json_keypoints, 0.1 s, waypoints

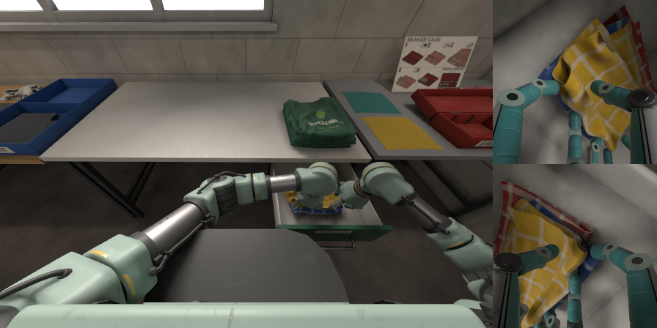R 425 -378 740, 23 0 -97, -97 0 -23, 46, tips 0 -31 146, 27 15 146, -27 15 146. L 425 -233 740, 23 -10 -97, 97 1 23, 46, tips 0 31 147, 27 -15 146, -27 -15 146. Base. Head 0 49. Camera 103 -4 1341, 66 0 -75, 0 -100 0
{"right": {"points": [397.6, -377.7, 857.2, 457.0, -377.5, 747.8, 392.9, -377.7, 732.8], "thumb": [0.0, -31.1, 146.4], "index": [26.6, 15.3, 146.4], "middle": [-26.8, 15.4, 146.3]}, "left": {"points": [398.2, -220.3, 856.7, 457.5, -232.4, 748.0, 393.3, -233.0, 733.0], "thumb": [0.0, 31.1, 146.5], "index": [26.8, -15.4, 146.5], "middle": [-26.9, -15.2, 146.4]}, "base": [0.0, 0.0, 0.000], "head": [0.000, 0.849]}

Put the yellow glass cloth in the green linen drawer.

{"right": {"points": [390.3, -378.3, 857.3, 449.5, -378.3, 748.1, 386.9, -378.5, 733.1], "thumb": [0.0, -30.7, 146.4], "index": [26.1, 15.3, 146.2], "middle": [-26.7, 15.0, 146.1]}, "left": {"points": [391.9, -220.3, 857.3, 450.6, -232.2, 748.4, 387.4, -232.9, 733.7], "thumb": [0.0, 30.7, 146.4], "index": [26.7, -15.0, 146.6], "middle": [-26.0, -15.5, 146.7]}, "base": [0.0, -0.7, 0.000], "head": [0.009, 0.847]}
